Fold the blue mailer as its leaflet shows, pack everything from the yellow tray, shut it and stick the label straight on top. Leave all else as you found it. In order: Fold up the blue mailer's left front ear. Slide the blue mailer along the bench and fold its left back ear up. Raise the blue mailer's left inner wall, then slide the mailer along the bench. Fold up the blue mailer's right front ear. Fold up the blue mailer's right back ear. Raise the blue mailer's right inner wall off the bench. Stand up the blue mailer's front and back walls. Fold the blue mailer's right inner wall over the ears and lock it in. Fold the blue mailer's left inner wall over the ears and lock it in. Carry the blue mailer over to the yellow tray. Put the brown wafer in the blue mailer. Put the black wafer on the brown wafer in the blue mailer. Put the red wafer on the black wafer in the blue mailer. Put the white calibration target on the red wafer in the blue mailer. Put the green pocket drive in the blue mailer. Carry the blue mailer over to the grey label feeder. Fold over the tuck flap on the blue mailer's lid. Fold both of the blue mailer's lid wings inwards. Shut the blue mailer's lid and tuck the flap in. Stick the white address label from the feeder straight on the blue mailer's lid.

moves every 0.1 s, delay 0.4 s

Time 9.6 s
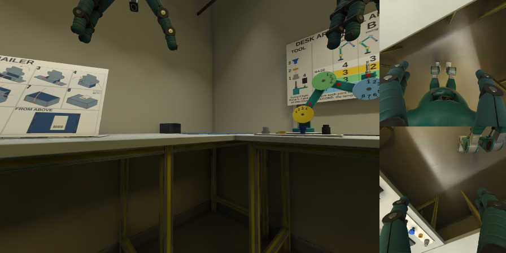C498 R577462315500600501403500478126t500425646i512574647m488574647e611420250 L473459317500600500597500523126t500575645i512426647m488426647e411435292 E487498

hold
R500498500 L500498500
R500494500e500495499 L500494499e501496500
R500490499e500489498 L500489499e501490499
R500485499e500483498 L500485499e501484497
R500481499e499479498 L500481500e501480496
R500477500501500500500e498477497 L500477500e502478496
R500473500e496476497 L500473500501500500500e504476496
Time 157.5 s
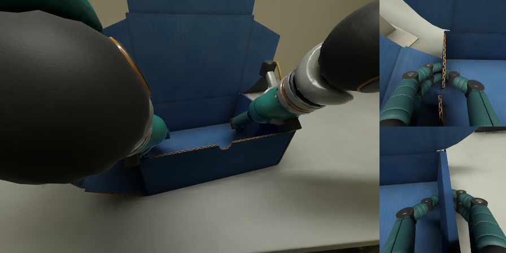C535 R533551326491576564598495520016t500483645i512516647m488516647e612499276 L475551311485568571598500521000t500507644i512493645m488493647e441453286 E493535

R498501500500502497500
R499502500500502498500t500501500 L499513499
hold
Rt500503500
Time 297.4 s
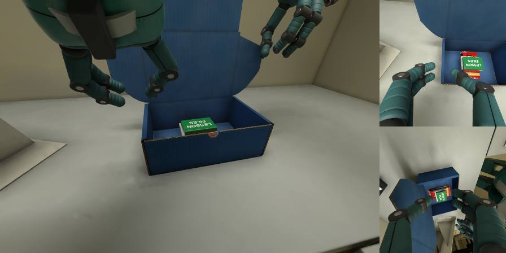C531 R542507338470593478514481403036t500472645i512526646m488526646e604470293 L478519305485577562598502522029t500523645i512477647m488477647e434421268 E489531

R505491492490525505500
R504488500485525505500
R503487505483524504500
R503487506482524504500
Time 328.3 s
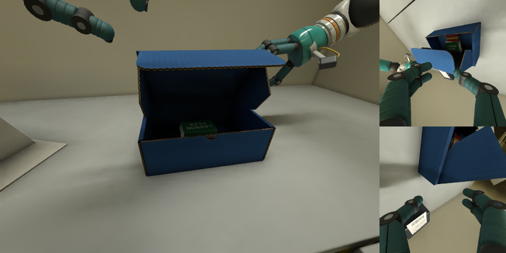C531 R540525352420560505445430455078t500452645i512547646m488547647e611456288 L482497302556571543417551523040t500529645i512472646m488471646e409404240 E489531

R461515485492498505500 L555502510497501501500
R476509491495498503500 L534501506
R492503496 L512500502
L499499500500500500500
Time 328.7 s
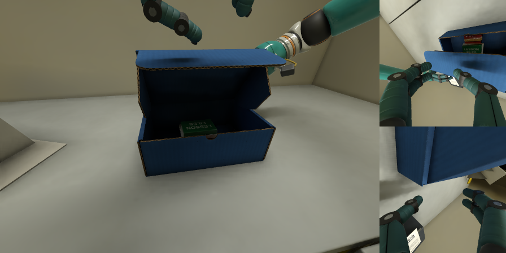C531 R523531354417554492452421463078t500452645i512547646m488547647e598465297 L508497307554575539416550521041t500530646i512471646m488471647e436401250 E489531

R500500500
hold
L500501501
hold
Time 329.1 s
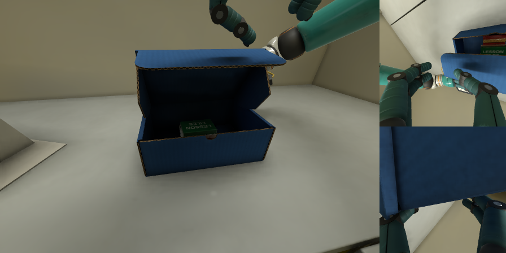C531 R512535349414549485457416468078t500452645i512547646m488547647e592469300 L524498309553576536415549520042t500530646i512471646m488471647e451402252 E489531

R500500499498501499500 L499505502
R501499497495504499500 L499513505
R502500496495504499500 L499518505500501500500
R502500496499501500500 L500518500
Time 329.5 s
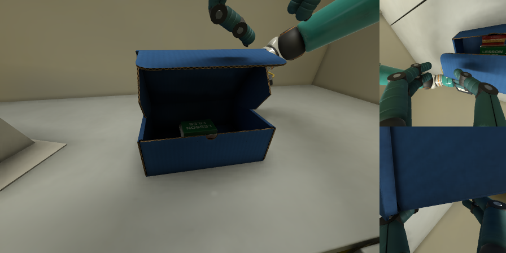C531 R513535349414550486457416468078t500452645i512547646m488547647e592470300 L524498309553577536415549520042t500530646i512471646m488471647e451402252 E489531

R501500496503498501500 L500519496
R501501495507496501500 L501521495
R501501495508495501500 L501522496
R501501495508495501500e503498499 L501522498
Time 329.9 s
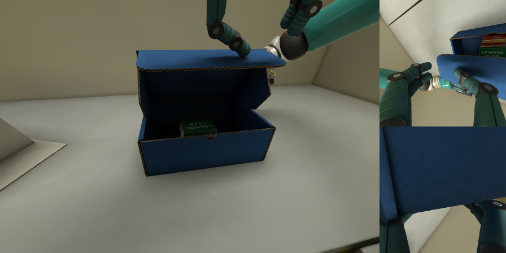C531 R513535348414550486454415474078t500452645i512547646m488547647e594468299 L523503311553577536415549520042t500530646i512471646m488471647e451406256 E489531

R501502495509495502500e504499498 L500522500t500502500
R501502496510495502500 L500520503
R502502496510495502500 L500518502t500504501e502513510
R503503495510494502500 L501516498e504510507
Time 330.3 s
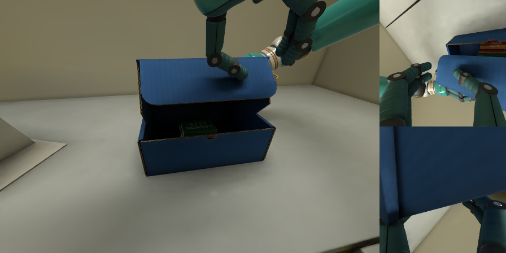C531 R513535347414550486457417465078t500452645i512547646m488547647e595468298 L524511309553577536415549521041t500529645i512471646m488471647e451410261 E489531

R503503494510493502500 L501515496t500505501e504509506
R503503494511493501500 L501515495
R503505494510494501500 L500517494t500504501
R503505495510494501500i500497501 L500515495
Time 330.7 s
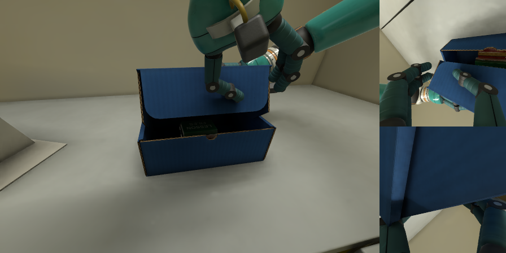C531 R514535345414550487462422450078t500452645i512547646m488547647e597468297 L524520309553577535416549521040t500528645i512471646m488471647e452417266 E489531

R503505495510494501500 L500509492
R503505496508495501500 L497499487
R503505496508495501500i500496500 L488486484
R503505496511494501500 L476475483t500499500
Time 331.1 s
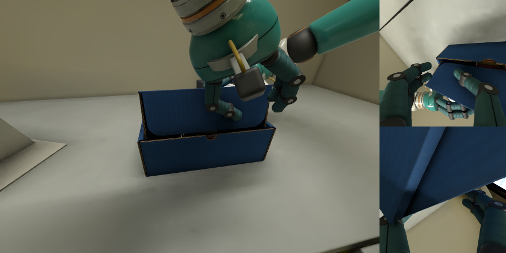C531 R515536343414550487469429436079t500452645i512549646m488547647e599469296 L524527307554577536416549521042t500531645i512471646m488471647e453421269 E489531

R503507495514492502500i500494500 L462470486
R504508495516491502500i500494500 L450471493t500498499
R505507496515491502500i500494500 L444475499
R504506497513492502500 L443480502
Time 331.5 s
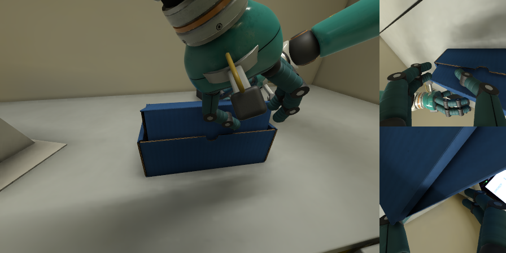C531 R515537342414549486476437426079t500452645i512550647m488547647e601471295 L522527302554577536416549521045t500533646i512471646m488471647e452420268 E489531

R504506498510494501500i500495500 L455487502
R503505499508496500500 L480494501
R504507499506497500500i500495500
hold
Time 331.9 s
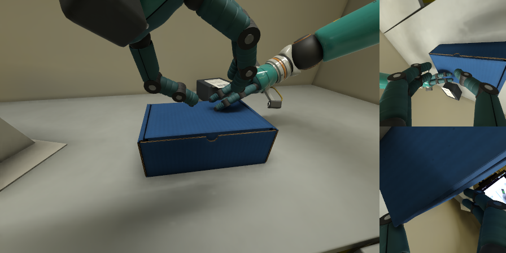C531 R517539340414549486487454412078t500452645i512548647m488547647e603473294 L502514298554576536416549521043t500531645i512471646m488471647e430410258 E489531

L501500501
hold
Ri500493501
hold
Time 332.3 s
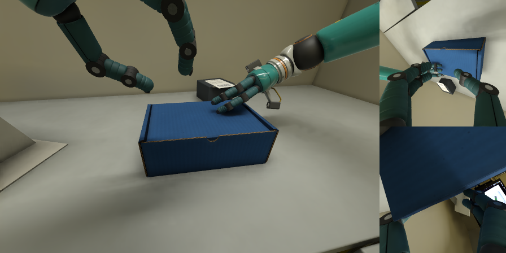C531 R517538340414549486494463407078t500452645i512548646m488547647e604474294 L490511299554576535416550521042t500531645i512471646m488471647e419409253 E489531

hold
hold
Ri500492500
L500499501
hold
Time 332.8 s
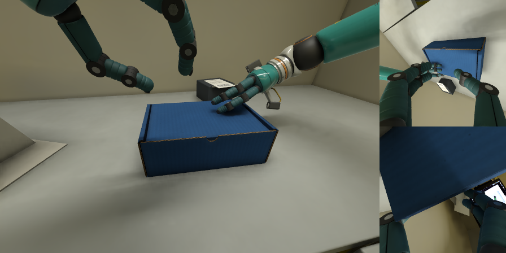C531 R517538340413548486494463407078t500452645i512548647m488547647e604475294 L490511299554577535416549521042t500531645i512471646m488471647e419408253 E489531

Ri500492500
hold
Ri500492500
R504507499t500504500m500496500 L499501503499500500500t500496500i500504500m500505499
R504502500t500512500i500487500m500488500 L488504515492501499500i500505500m500506499
R505494501m500488500 L475507528485501498500t500496500m500506500
R506481504t500511500m500488500 L467509534482501498500t500496500i500505500m500505500e474529512
R508468505t500498500i500488500m500489500 L467509533482502499500t500496500i500505500m500504500
R515462504i500489500m500495500 L467510532481502499500t500496500i500505500m500505500
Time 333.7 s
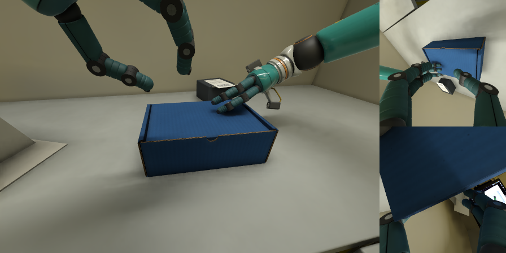C531 R517538340414548486494463407075t500454645i512547647m488545647e604475294 L489511300554577534416550520039t500529645i512472646m488473647e418409253 E489531

R522462503i500495500m500495500e511475490 L471508529483502498500t500496500i500505500m500505500
R529469502t500501500m500499500 L482507518489501499500t500496500i500505500m500505500e497524514
R530476501t500512498i500495498m500493498 L494503506t500496500i500505500m500505500e498510505
R520487500t500503500i500497500m500498500 Lt500496500i500505500m500505500
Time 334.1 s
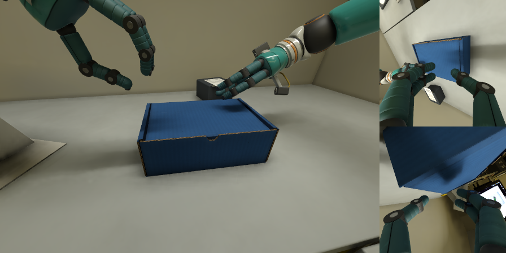C531 R520528341414550486494465407052t500462646i512533647m488530647e606469292 L475514314556582511417556508028t500524645i512478646m488479646e409419258 E489531

R507496500t500505500 Lt500496500i500505500m500505500
Rt500504501 Lt500496500i500505500m500505500
Lt500496500i500505500m500505500
Rt500505500 Lt500496500i500505500m500505500
